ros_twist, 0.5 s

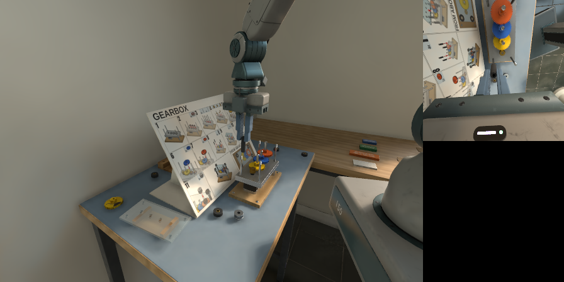R 389 -203 1038, 0 1 -100, -94 34 0, 12. Base. Camera 345 320 1231, 24 -90 -37, -97 -25 -1

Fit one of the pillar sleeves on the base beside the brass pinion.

twist: {linear: {x: 0.006, y: 0.010, z: -0.017}, angular: {x: 0.00, y: 0.00, z: 0.00}}
gripper: {position: 0.000}
cmd_vel: {linear: {x: 0.000, y: 0.000}, angular: {z: 0.000}}
